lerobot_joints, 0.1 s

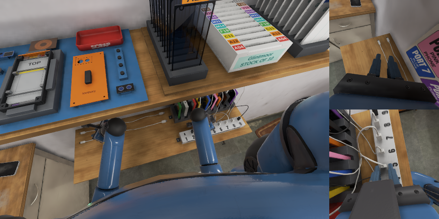R joints 9 -11 110 -32 -93 78, 366 -382 59, 1 -54 -84, -100 0 -1, 25. L joints -22 -5 120 -44 -102 -113, 446 231 168, 36 59 -72, 86 -51 0, 22. Torso joints 819. Base. Camera 95 -19 839, 50 -14 -86, -27 -96 0
{"right_j1.pos": 9.0, "right_j2.pos": -10.8, "right_j3.pos": 110.5, "right_j4.pos": -32.3, "right_j5.pos": -92.8, "right_j6.pos": 77.6, "right_grip.pos": 26, "left_j1.pos": -22.2, "left_j2.pos": -4.8, "left_j3.pos": 119.8, "left_j4.pos": -44.5, "left_j5.pos": -102.1, "left_j6.pos": -113.4, "left_grip.pos": 23, "t1.pos": 818.5, "forward.pos": 0.0, "left.pos": 0.0, "turn_left.pos": 0.0}

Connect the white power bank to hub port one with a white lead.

{"right_j1.pos": 8.6, "right_j2.pos": -10.8, "right_j3.pos": 111.3, "right_j4.pos": -32.4, "right_j5.pos": -93.7, "right_j6.pos": 77.4, "right_grip.pos": 32, "left_j1.pos": -22.2, "left_j2.pos": -4.9, "left_j3.pos": 119.8, "left_j4.pos": -44.5, "left_j5.pos": -102.0, "left_j6.pos": -113.4, "left_grip.pos": 23, "t1.pos": 818.7, "forward.pos": 0.0, "left.pos": -0.1, "turn_left.pos": 0.0}
